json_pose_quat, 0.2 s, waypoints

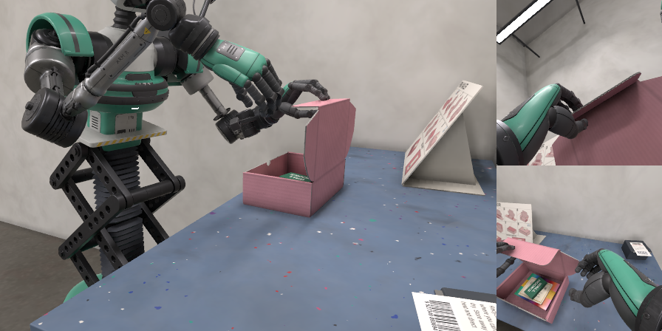R 643 -144 1022, -7 58 -81, 99 14 1, 35, tips 15 22 124, 21 72 126, 4 71 125, -12 72 122, -27 75 109. L 643 102 997, 98 5 -19, -19 -1 -98, 20, tips 15 -30 124, 19 -66 126, 4 -65 124, -14 -64 122, -26 -61 110. Base. Camera 1057 -742 1089, -57 78 -25, 80 59 1
{"right": {"position": [0.643, -0.144, 1.022], "rotation": [0.230, -0.622, -0.720, -0.206], "gripper": 0.035, "thumb": [0.015, 0.022, 0.124], "index": [0.021, 0.072, 0.126], "middle": [0.004, 0.071, 0.125], "ring": [-0.012, 0.072, 0.122], "little": [-0.027, 0.075, 0.109]}, "left": {"position": [0.643, 0.102, 0.997], "rotation": [0.461, -0.559, 0.533, -0.437], "gripper": 0.020, "thumb": [0.015, -0.030, 0.124], "index": [0.019, -0.066, 0.126], "middle": [0.004, -0.065, 0.124], "ring": [-0.014, -0.064, 0.122], "little": [-0.026, -0.061, 0.110]}, "base": [0.000, 0.000, 0.000]}

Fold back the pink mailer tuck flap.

{"right": {"position": [0.644, -0.144, 1.021], "middle": [0.004, 0.072, 0.125]}, "left": {"position": [0.646, 0.102, 0.984], "rotation": [0.458, -0.564, 0.533, -0.433], "gripper": 0.037, "thumb": [0.015, -0.024, 0.124], "index": [0.021, -0.077, 0.123], "middle": [0.004, -0.077, 0.124], "ring": [-0.013, -0.076, 0.120], "little": [-0.027, -0.071, 0.110]}}
